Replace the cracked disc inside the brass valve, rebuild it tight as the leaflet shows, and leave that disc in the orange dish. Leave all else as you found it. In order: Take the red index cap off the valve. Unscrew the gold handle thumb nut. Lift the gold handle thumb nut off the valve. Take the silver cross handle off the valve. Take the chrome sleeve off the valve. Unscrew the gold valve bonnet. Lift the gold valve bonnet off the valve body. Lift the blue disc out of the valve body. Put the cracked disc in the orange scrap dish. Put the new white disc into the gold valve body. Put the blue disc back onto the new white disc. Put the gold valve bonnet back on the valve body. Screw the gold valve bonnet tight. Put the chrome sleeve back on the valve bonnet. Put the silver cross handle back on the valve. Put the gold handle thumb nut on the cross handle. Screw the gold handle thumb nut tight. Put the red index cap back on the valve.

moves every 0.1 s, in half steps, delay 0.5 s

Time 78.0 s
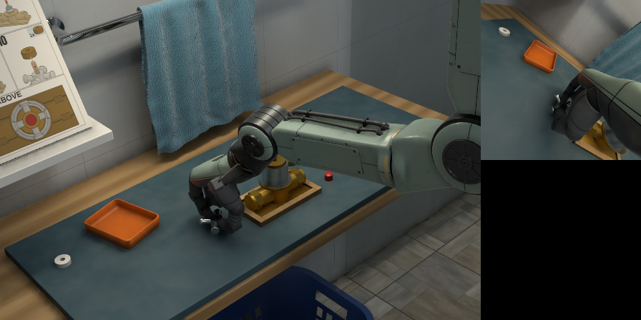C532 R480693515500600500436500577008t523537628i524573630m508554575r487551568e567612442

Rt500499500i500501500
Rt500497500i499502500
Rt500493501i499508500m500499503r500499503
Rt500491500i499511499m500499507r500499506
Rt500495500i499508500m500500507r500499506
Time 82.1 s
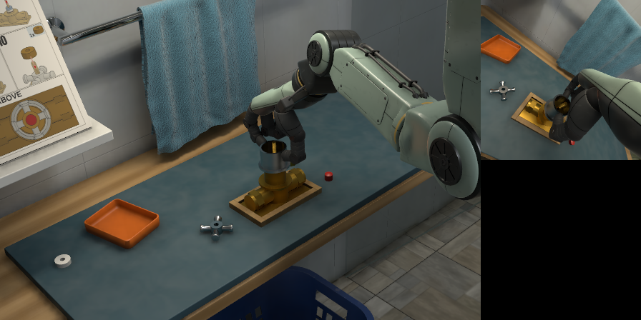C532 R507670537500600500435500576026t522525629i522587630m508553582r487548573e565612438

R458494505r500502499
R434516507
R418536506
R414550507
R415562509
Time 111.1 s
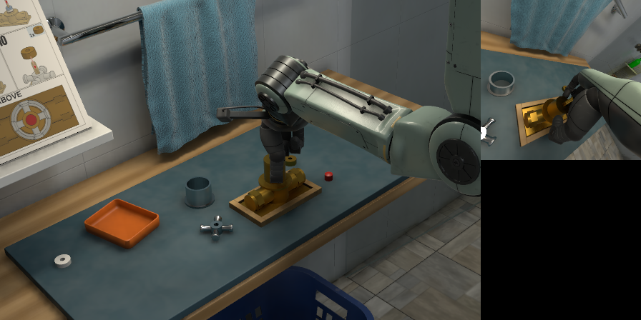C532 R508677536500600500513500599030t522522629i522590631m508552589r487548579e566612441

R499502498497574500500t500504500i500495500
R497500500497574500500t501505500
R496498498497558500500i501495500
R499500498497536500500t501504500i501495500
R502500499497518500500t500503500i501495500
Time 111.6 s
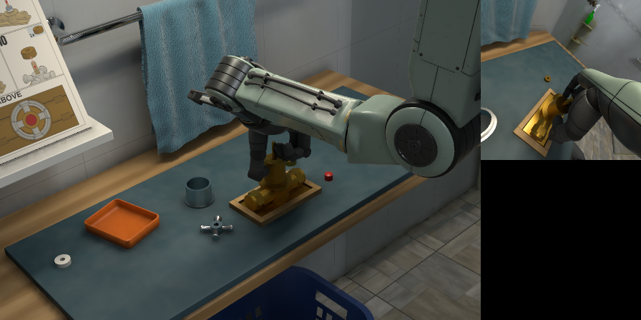C532 R508677536499600501566499575030t522522629i522590631m508552589r487548579e555612453

R502500499497506500500t500499499i500499499
Rt501505498i501494497m500500498r500500498
Rt501511496i501489495m500500496r500500496
Rt501514496i502487495
R500498500500484500500m500500496r500500497
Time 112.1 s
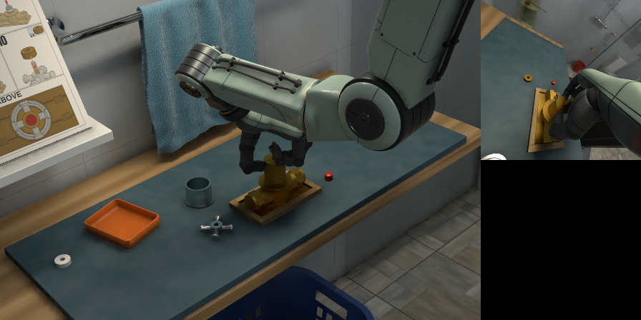C532 R507678536500600501597500525021t522528629i523583631m508552589r487548579e542609465

R501498502500464500500t501515496i502486495m500500496r500500497
R501500502500446500500m500500496r500500497
R501500502500432500500m500500496r500501497
R502500503500424500500m500500496r500501497
R502500503501424502500
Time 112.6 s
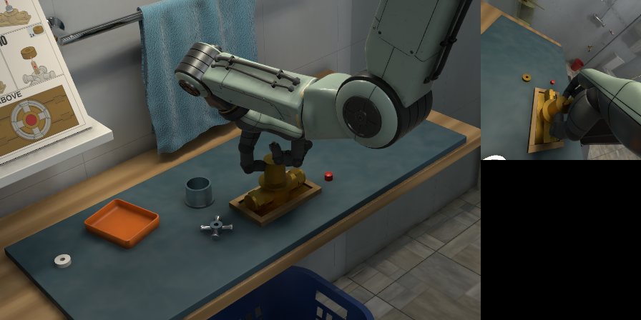C532 R507678535500600500597500526019t523529628i523581630m508552585r487548576e541609466

R500500503501426502500m500501497r500501497
R500500503501426502500
R500500503501432502500
R500500503501440502500t501514495m500501499r500502499
R500500503501444502500
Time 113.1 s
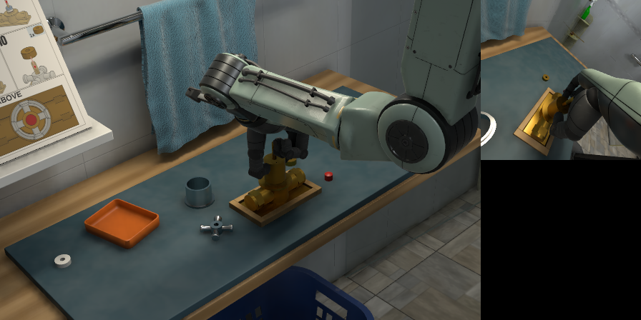C532 R508677536500600499565500576018t523530629i523581630m508553579r487549571e553612455

R498500501501450502500
R498500501500454500500
R498500501500454500500
R498500501500456500500
R498500501500456500500
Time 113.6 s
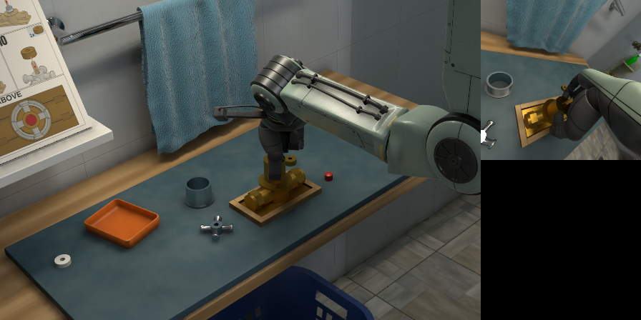C532 R508677537500600500506500600019t523530629i523582630m508554576r486552568e566612442

R498500501500456500500
R498500501500456500500
R498500501500456500500
R498500501500454500500
R497500500499454498500
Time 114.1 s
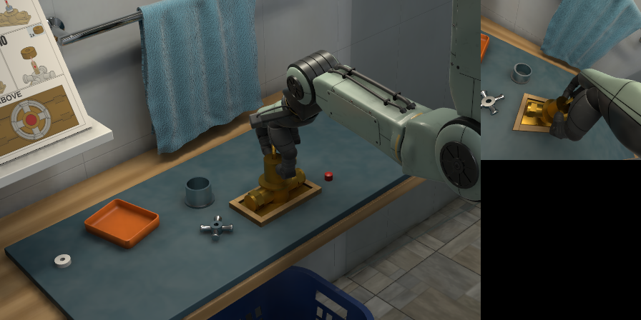C532 R508677537500600500462500592019t522530629i523582630m508554576r486552568e567611437

R497500500499450498500
R497500500500444500500
R497500500499440498500
R497500500499432498500
R496500498497426500500
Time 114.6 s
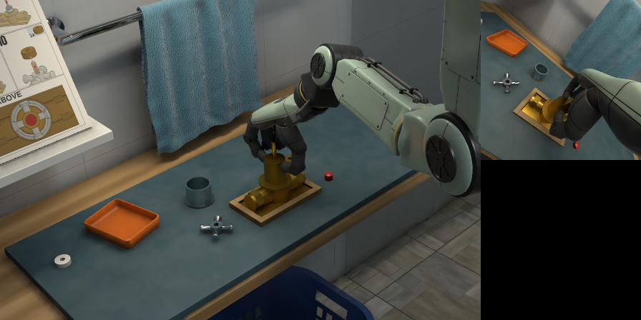C532 R507677537500600500426500568019t523530629i523582630m508554576r486552568e564612440

R496502498497424500500
R496502498499424498500
R498500497499424498500
R498500497499422498500
R498500497498422497500
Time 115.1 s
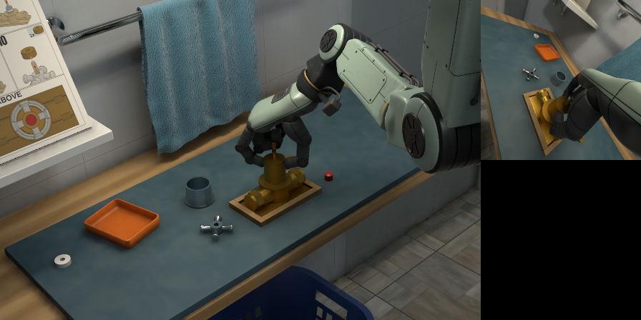C532 R507677538500600501401500515019t523530629i523582630m508554576r486552568e559612453

R499500496499424498500
R499500496500424497500
R499500496500432497500t501509497i502490497
R500500497499456498500t500502499i500497499
R500500497499482498500t500499500i500501500
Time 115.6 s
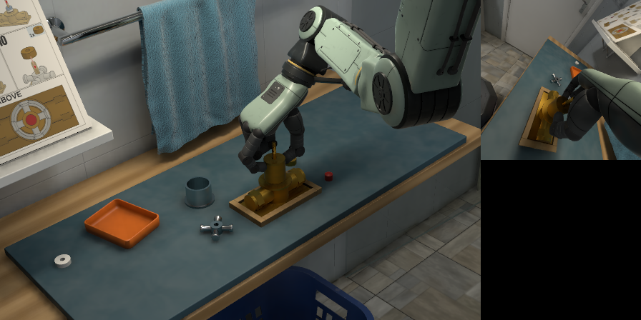C532 R506677537499600501413500451019t523530629i523582630m508554576r486552568e553608475

R500500497500500497500
R500500497502514499500t499499500
R500502500500530500500t500499500i500501500
R501502502500546500500t500496500i499504500
R501502502500562500500t500493500i499508499m500499505r500498504
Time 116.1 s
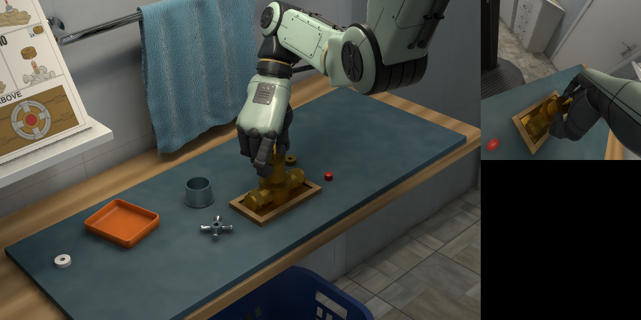C532 R506677537500600500460500409020t523529629i523582631m508554576r486552568e545602489

R503500500501572502500t499493500i499506499m500498509r500497508
R503498500501576502500t500498500i500503500m500498509r500497508
R501500502500576500500t500501499m500500507r500499506
R502500503500576500500i500499500m500500505r500500504
R502500503503576500500r500500503
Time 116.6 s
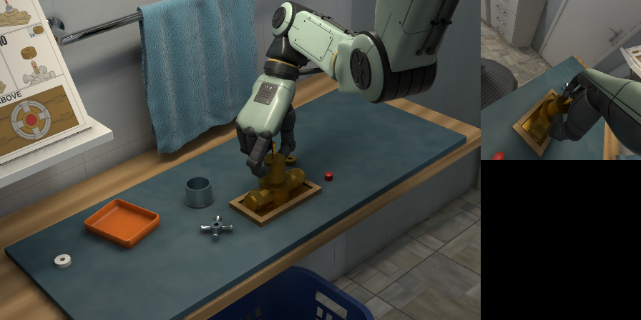C532 R506677537501600500437500422026t522525629i522586631m508554576r486552568e547604486

R503500500503576500500
R504500499503574500500
R503500500503572500500
R502498499503568500500
R502498499503562500500
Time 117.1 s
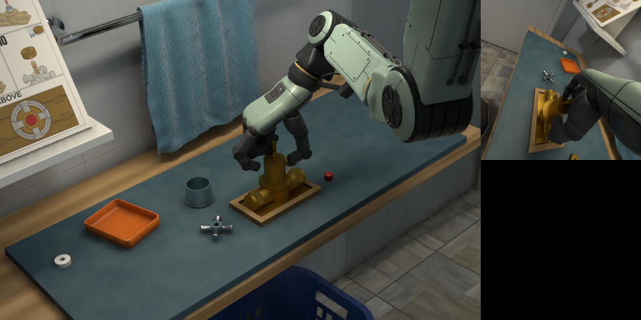C532 R506677537501600499402501483030t522522628i522590630m508552588r487549578e556610468

R501498502503558500500
R501498502503554500500
R502498499503550500500
R502500499501546502500
R500498500501544502500
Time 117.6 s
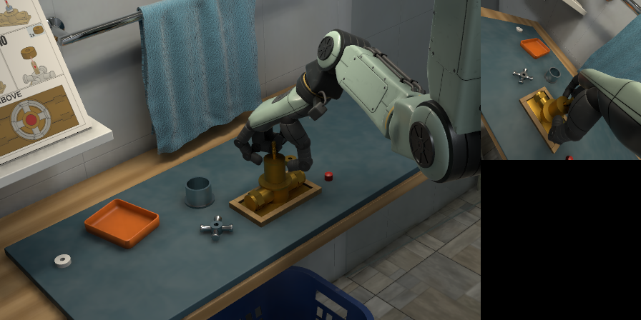C532 R507677537501600499412501548030t522522628i522590630m508552589r487549579e561612448

R502500499502544499500
R502500499502544499500
R500498500503542500500
R500500500500544500500
R500500497500546500500
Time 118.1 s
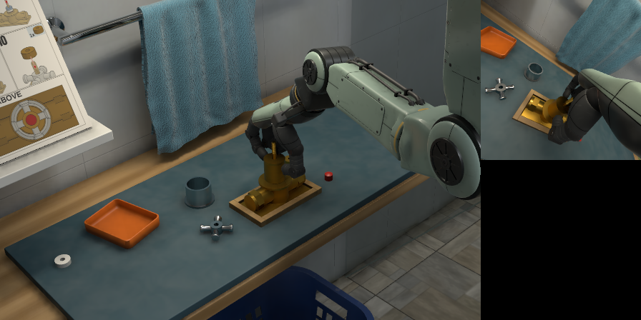C532 R507677537500600499445501583030t522522628i522590630m508552589r487549579e565612438

R499500498500548500500
R499500498500550500500
R499500498499556498500
R499500498499560498500
R499502498499566498500
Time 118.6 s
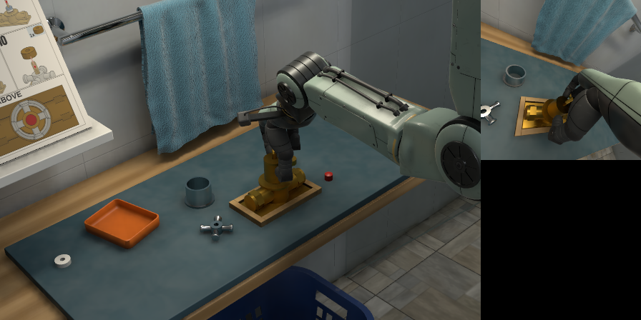C532 R508677537500600499485500599030t522522628i522590630m508552589r487549579e567611438

R499502498499572498500
R499500498499574498500
R498500497497574500500t500502500i500499500
R498500497497574500500t500505500i500495500
R498500497497572500500
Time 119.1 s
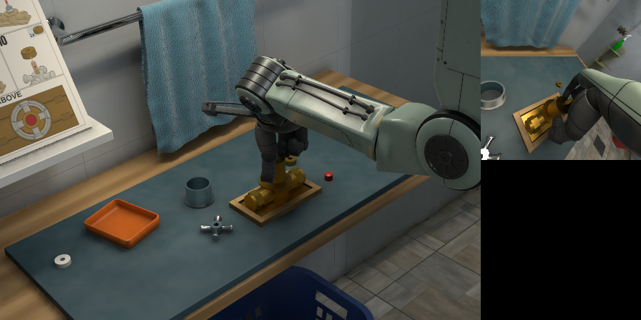C532 R508677536499600500537500593030t522522628i522590630m508552589r487549579e563612445

R499500498497556500500t500504500i500495500
R498500501497536500500t500504500i501495500
R500500500497518500500t500500501i501495500
Rt500499500i500499500
Rt501504498i501496498m500500499r500500499
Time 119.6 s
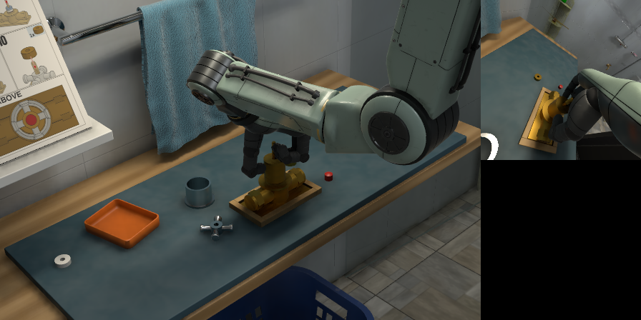C532 R508677536499600501589500546025t522525628i522587630m508552589r487549579e548611459

Rt501511496i501491496m500500496r500500496
R500500500500498500500t501514496i502487495
R500500500500482500500m500500496r500500496
R501500502500462500500t501515496i502486495m500500496r500500497
R501500502500442500500m500500496r500500497
